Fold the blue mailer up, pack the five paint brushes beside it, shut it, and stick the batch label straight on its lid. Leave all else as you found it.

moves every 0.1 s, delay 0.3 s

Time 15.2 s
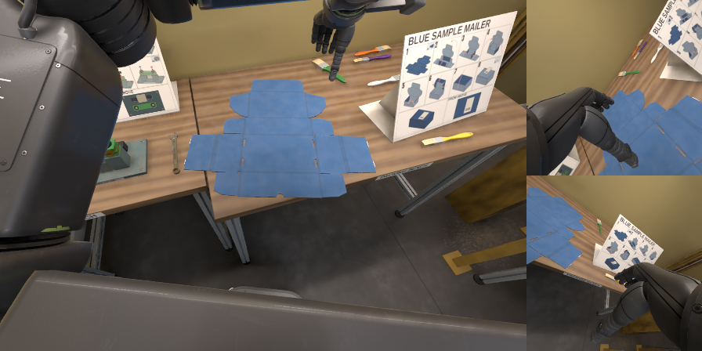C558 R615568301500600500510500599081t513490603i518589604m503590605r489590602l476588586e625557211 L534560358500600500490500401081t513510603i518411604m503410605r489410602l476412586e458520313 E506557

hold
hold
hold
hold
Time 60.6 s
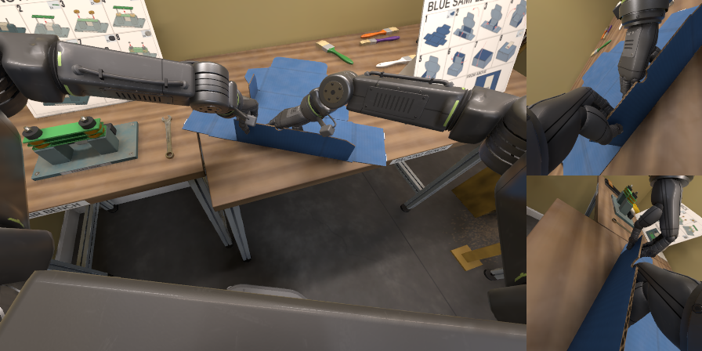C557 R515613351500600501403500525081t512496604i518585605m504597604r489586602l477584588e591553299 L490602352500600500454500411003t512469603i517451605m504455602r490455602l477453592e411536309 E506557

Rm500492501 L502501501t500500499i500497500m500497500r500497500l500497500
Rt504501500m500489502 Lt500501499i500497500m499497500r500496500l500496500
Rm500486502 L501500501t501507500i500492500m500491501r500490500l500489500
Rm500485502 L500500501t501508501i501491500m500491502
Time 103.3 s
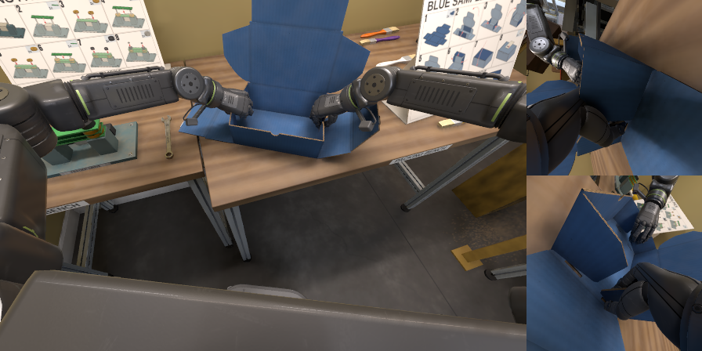C558 R541612366507597525404500526000t512529604i516539604m503541604r490542601l477550591e600547292 L484610375514580558403500524000t513471603i518462604m506461603r489460602l477460592e405555307 E506557

Rt500499500i499501500m500501500r500501500l500501500
R498499501t500499500i500501500m500502500r500502500l500502500
R498498501t500498500i500503500m500503500r500503500l500503500
R498497500t500497500m500503500r500503500l500503500
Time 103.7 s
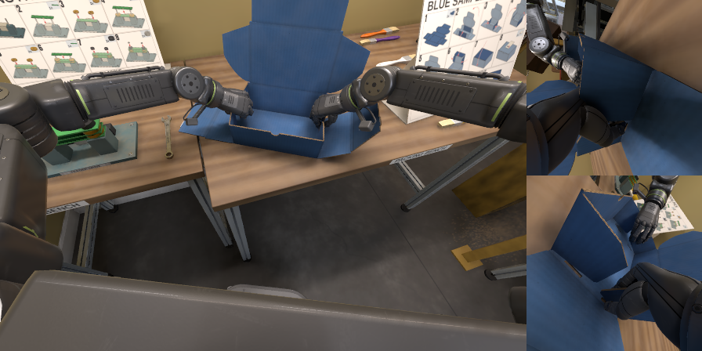C558 R541612366507597525404500526000t512528604i517540605m503541604r490542601l477550591e600546292 L484610375514581558403500524000t513471603i518462604m506461603r490460602l477460592e405555307 E506557

R498497500t500497500i500502499m500503500r500503500l500503500
R498496500t500492500i500512500m500511500r500511501l500508500
R498495500t501492500i500515501m500512501r500510501l500508500
R498495499t501495500m500511501r500509501l500506500
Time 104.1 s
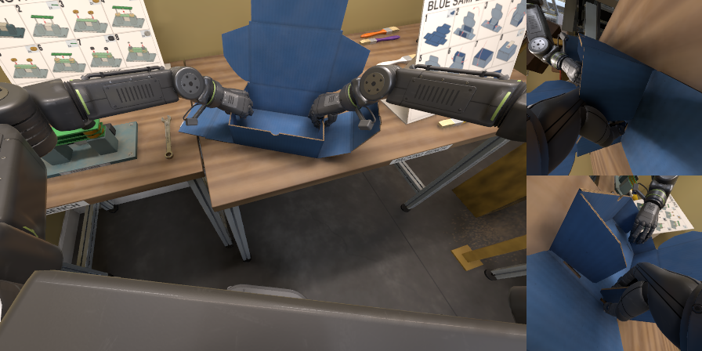C558 R540611366507597525403500526006t512525604i517543604m503545604r490545601l477553591e600546292 L484610375514581558403500524000t513471603i518462604m506461603r490460602l477460592e405555307 E506557

R498494499t501501500i501505501m500504501l500500501
R498491498t500497500i501506500m500507500r500508500l500504500
R498486498t500494500i501509500m500509500r500510500l500507500
R497477496r500509500
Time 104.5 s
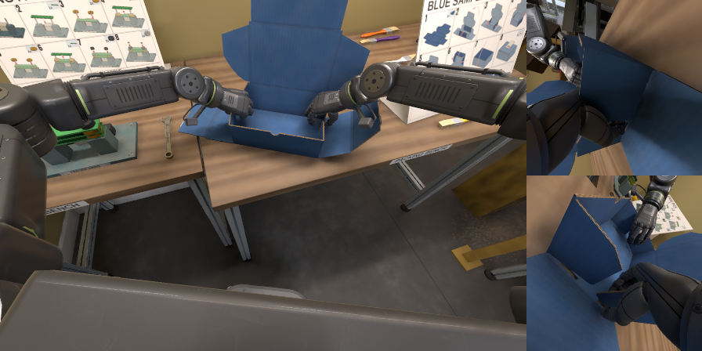C558 R540610366507597525403500526025t513519604i517557605m503557605r490555602l477561591e599546292 L484610375514581558403500524000t513471603i518462604m506461603r490460602l477460592e405555307 E506557

R498467494500501500500t500499500i500502500m500501500r500502500l500501500e503480495
R500456489499504501500t500495500i500504500m500504500r500505500l500504500e508474489
R504447484499508503500t500490500i500509500m500509500r500509500l500509500e513468482
R509441478498512505500t500485500i500515500m500515500r500515500l500514498
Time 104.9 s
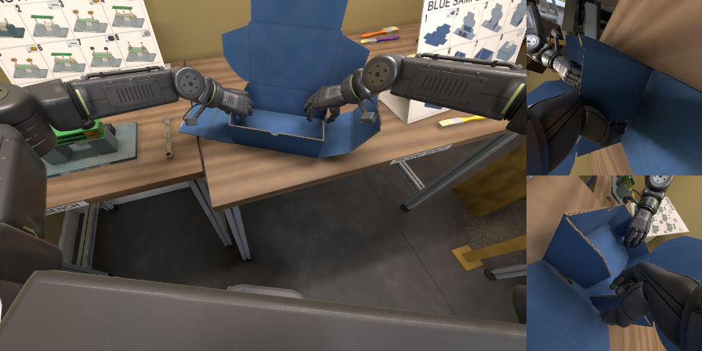C558 R539602365507597525404500526038t513514604i518565605m503565605r490565602l477567592e600542291 L484610375514581558403500524000t513471603i518462604m506461602r490460602l477460592e405555307 E506557

R516441474498514506500t500486500i500514500m500514500r500513500l500512497
R529452473499512507500r500509500
R543468475500509507500e533498456
R558486477501505507500e536514452
